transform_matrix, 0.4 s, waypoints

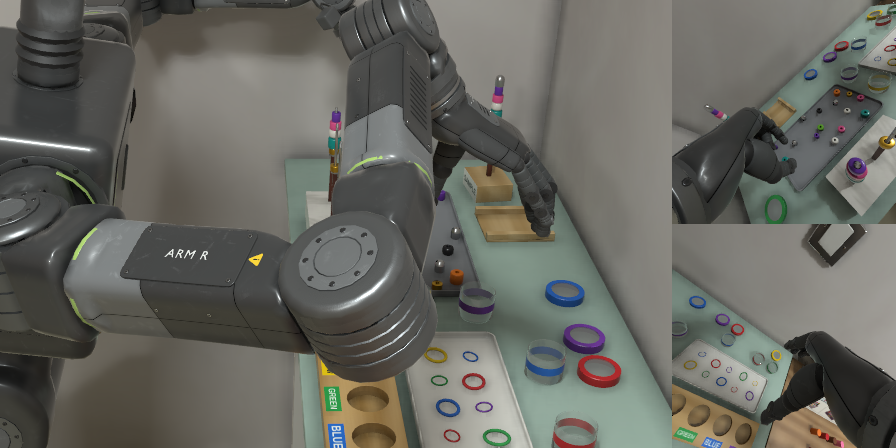R 471 -98 1055, 0 0 -100, 100 0 0, 96, tips 15 -12 123, 21 106 124, 4 106 125, -13 107 122, -28 104 102. L 452 451 899, -6 -17 -98, -95 32 1, 14, tips 15 -26 124, 15 -67 126, 6 -43 74, -9 -40 66, -21 -39 59. Base. Camera 235 -1071 1584, 8 87 -48, 100 -7 4
right matrix: 0.001 1.000 -0.002 0.471 1.000 -0.001 -0.002 -0.098 -0.002 -0.002 -1.000 1.055; gripper: 0.096; thumb: 0.015 -0.012 0.123; index: 0.021 0.106 0.124; middle: 0.004 0.106 0.125; ring: -0.013 0.107 0.122; little: -0.028 0.104 0.102
left matrix: -0.314 -0.947 -0.062 0.452 -0.933 0.320 -0.165 0.451 0.176 0.006 -0.984 0.899; gripper: 0.014; thumb: 0.015 -0.026 0.124; index: 0.015 -0.067 0.126; middle: 0.006 -0.043 0.074; ring: -0.009 -0.040 0.066; little: -0.021 -0.039 0.059
base: 0.000 0.000 0.000

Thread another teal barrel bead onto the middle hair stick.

left matrix: -0.252 -0.967 -0.042 0.489 -0.952 0.256 -0.166 0.489 0.171 -0.002 -0.985 0.814; gripper: 0.013; thumb: 0.015 -0.027 0.124; middle: 0.006 -0.044 0.074; little: -0.022 -0.039 0.059
